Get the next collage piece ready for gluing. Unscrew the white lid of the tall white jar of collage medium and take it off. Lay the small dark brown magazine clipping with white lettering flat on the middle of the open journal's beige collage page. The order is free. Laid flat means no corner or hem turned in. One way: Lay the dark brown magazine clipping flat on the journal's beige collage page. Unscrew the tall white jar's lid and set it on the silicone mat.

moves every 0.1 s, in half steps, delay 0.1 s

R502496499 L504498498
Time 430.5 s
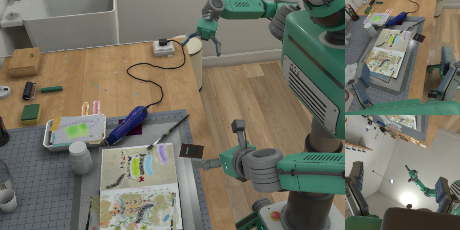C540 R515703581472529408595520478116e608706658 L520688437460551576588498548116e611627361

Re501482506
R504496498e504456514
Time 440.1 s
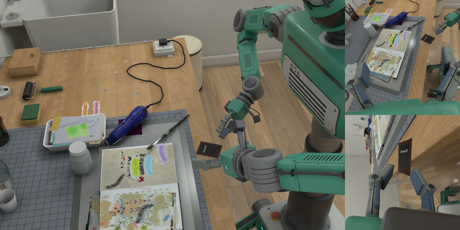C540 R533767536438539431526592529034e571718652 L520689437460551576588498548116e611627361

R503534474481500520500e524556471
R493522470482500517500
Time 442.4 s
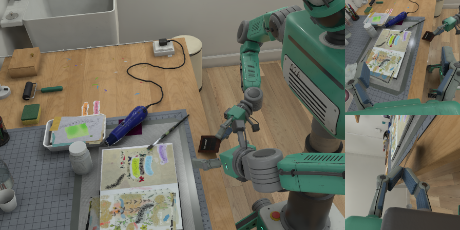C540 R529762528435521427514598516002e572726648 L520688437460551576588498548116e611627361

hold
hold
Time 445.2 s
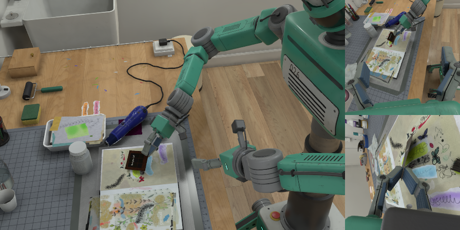C540 R465758507443552437536585539002e524718620 L520688437460551576588498548116e612627361

hold
R503496501
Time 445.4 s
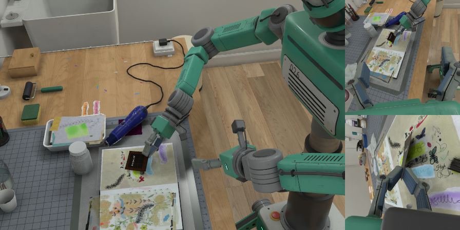C540 R465759507443553437535585539002e524718620 L520689437460551576588498548116e612627361

hold
hold
hold
R501496502
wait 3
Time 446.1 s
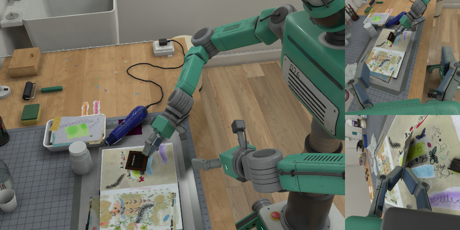C540 R465759507443553437535585539002e524718620 L520689437460551576588498548116e612627361

R503496501500500500540
R503496501500500500540
R503498501500500500540
R503498501500500500540
R503498501500500500540
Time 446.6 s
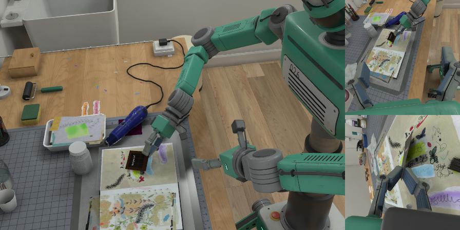C540 R465759507443553437535585539006e524718620 L520689437460551576588498548116e612627361

R503496501500500500540
R501496502500500500527
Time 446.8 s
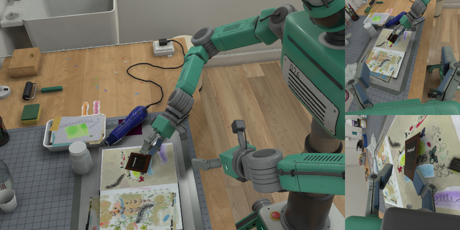C540 R465759507443553437536585539043e524718620 L520689437460551576588498548116e612627361

hold
hold
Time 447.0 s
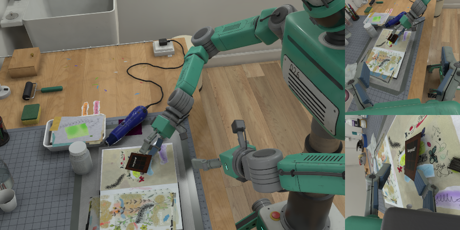C540 R465759507444553437536585539063e524717620 L520689437460551576588498548116e612627361

hold
R506498504
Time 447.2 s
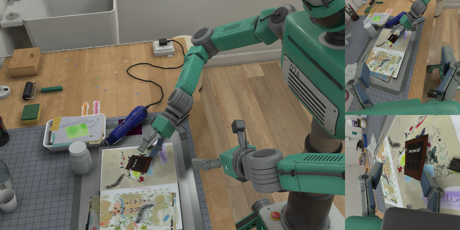C540 R465759507444553437536585539070e524717620 L520689437460551576588498548116e612627361

R512496512
R523494525
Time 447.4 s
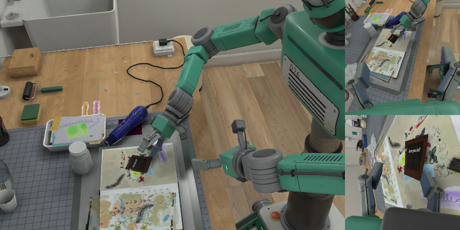C540 R466759507444553437536585539070e525717621 L520689437460551576588498548116e612627361

R532492536
R538478539e525488539
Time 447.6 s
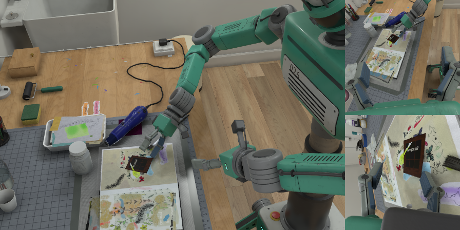C540 R467758509443553437536585539070e526717623 L520689437460551576588498548116e612627361

R536456538
R528446531
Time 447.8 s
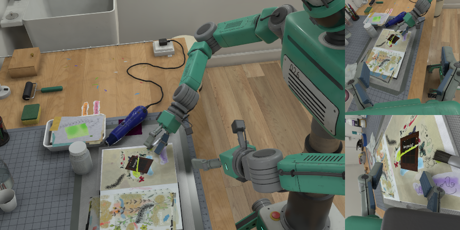C540 R471757513443553437536585539070e528716627 L520689437460551576588498548116e612627361

R521450521
R513464514
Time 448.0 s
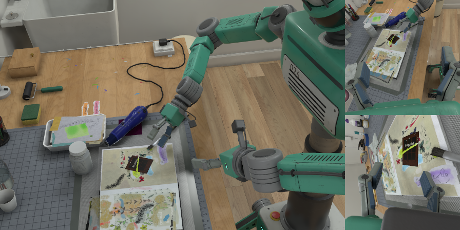C540 R474750517443553437535585539070e530711633 L520688437460551576588498548116e612627361

hold
hold
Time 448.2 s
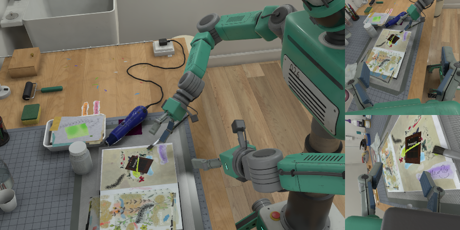C540 R475747519443553437536585539070e530709634 L520689437460551576588498548116e612627361

R502498499
hold
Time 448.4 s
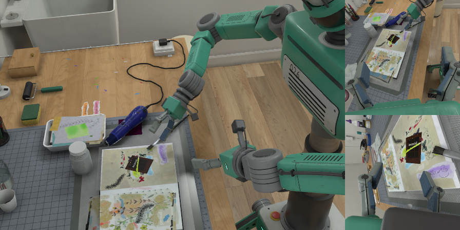C540 R475747519444553437536585539070e530709634 L520689437460551576588498548116e612627361

R502496499498504496518
R501494497497512488500
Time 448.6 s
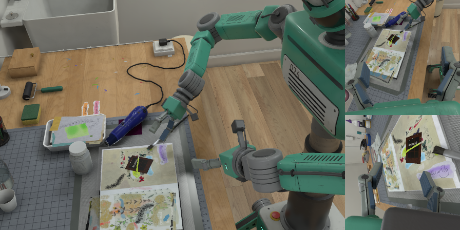C540 R475747519444553437536585539070e530709634 L520689437460551576588498548116e612627361

R498490496491524476500
R495484494485540463500e485520472
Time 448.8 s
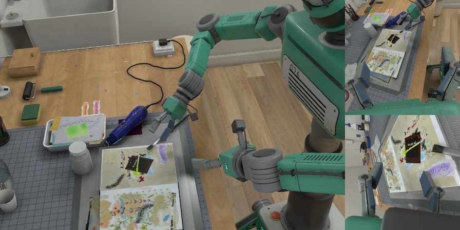C540 R475747518443556440546582533085e529710632 L520689437460551576588498548116e612627361

R495480494479552450500e479524461
R496478491476560440500e473524451
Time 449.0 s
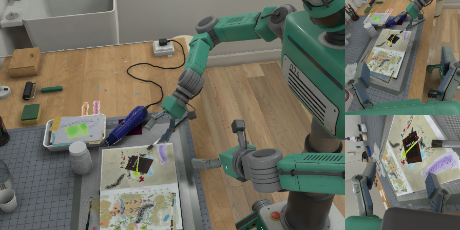C540 R474746518443560444559578523088e529711631 L520688437460551576588498548116e612627361

R493476490475566437500e468518446
R493476490474568435500e467516443
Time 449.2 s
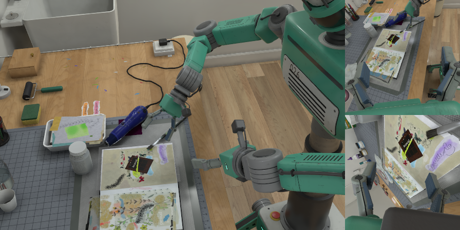C540 R473743517446570453581559495088e525714624 L520688437460551576588498548116e612627361

R493478490474568435500e466506445 L499502503501500502489
R495478489475568437500e464490451 L494508510
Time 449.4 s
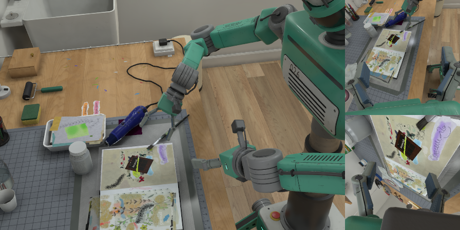C540 R473741516451576457587543476088e523715621 L520689437460551576588498548116e612627361

R493478490477572442500 L485522520504500503500
R492480488480576448500e464482453 L473536532505498502500
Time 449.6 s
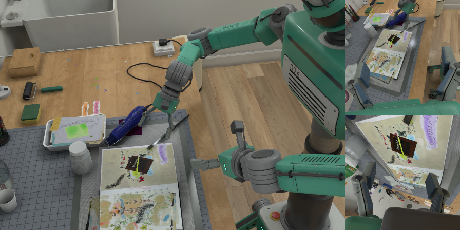C540 R472739515458582461585521452088e520714616 L518690438459550576588498548116e610628361

R490484489482582453500e467486449 L461552545509496505500
R489484490487586458500 L451562556508496507500
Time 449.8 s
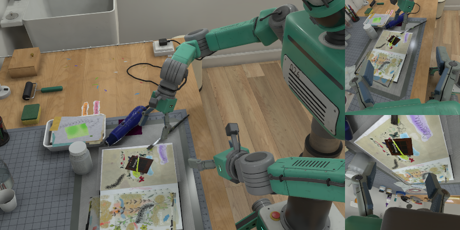C540 R471738513465588468566499425088e515712609 L514696443458548577587498549105e602634360

R490486489490588460500e470486441 L447570562510496506500
R491486486491588462500e468472446 L446572563510496506500
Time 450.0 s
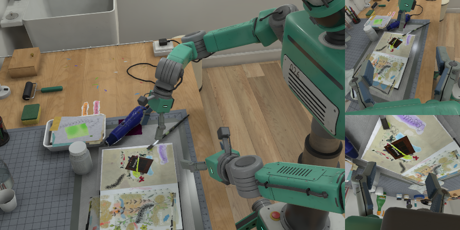C540 R470737512468591473546490412088e513712606 L510701448456545578587499549105e598638360

R490486487491590462500e470468450 L446572563511496508500
R492486488491590462500e472464455 L446572563511496508500
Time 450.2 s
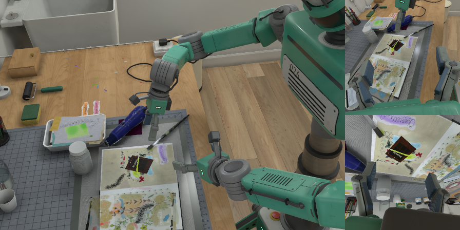C540 R469736511473594479515483403088e510709600 L504709454455542579586498550105e589647361

R492488488493590466500e476464458 L446574563511496508500
R490488489493592470500e479466461 L446572563511496508500
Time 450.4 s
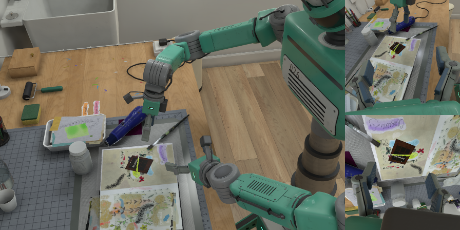C540 R467734509481597485473481406088e506704594 L497719462453537580586499551105e578665364

R490490489495594476500e483474459 L446572563511496508500
R492490488500594480500e483470459 L446572563511496508500
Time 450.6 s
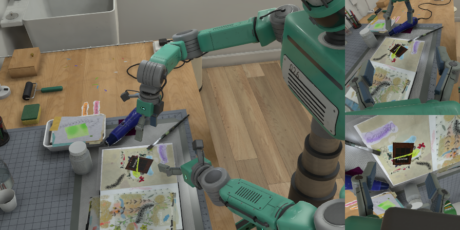C540 R466734508486598489442483420088e504701590 L491726468451533581585499552105e572677367

R492492488502596481500e483462459 L446574563511496508500
R492492488503596483500e486464460 L446574563511496508500
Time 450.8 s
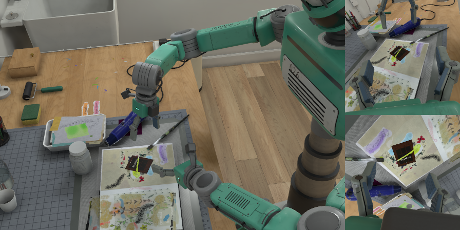C540 R465733506490599494418488443088e503697587 L485734475450529581585499553105e568690373

R491492491502592486500e491484458 L448566560508496507500
R493492490503584488500 L457558554507496506500
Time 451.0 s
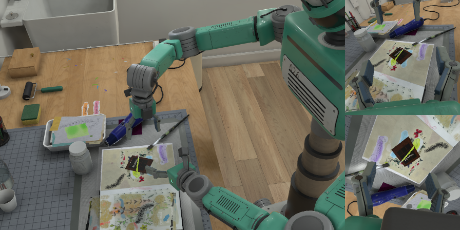C540 R464733505494600497404494473088e502695583 L480742481448525582584500553105e565700380

R497494493504570489500 L466544540507496506500
R499494494503548492500 L477532526
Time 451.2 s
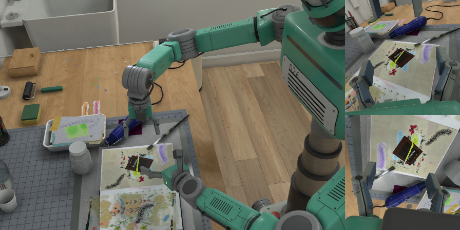C540 R463732505498600500400498499088e501695579 L476747485447522582584500554105e564708386

R500494496500528496500 L489516514502498504500
L496502506501498502500
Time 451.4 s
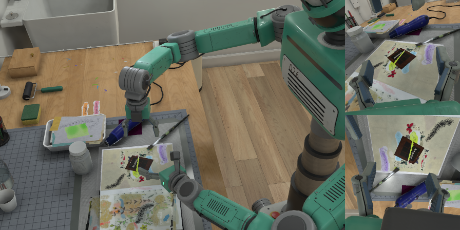C540 R463732504500600500400500508088e501695578 L474749487447521582584500555105e563710388

hold
hold
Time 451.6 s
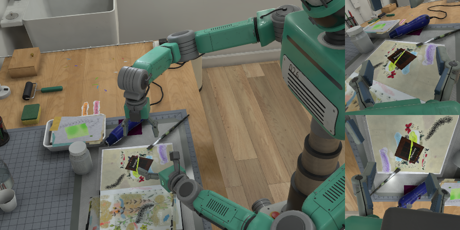C540 R463732504500600500401500511088e501695578 L474749487446521582583500555105e563711389

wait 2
L503496501
L504494500
L504492500
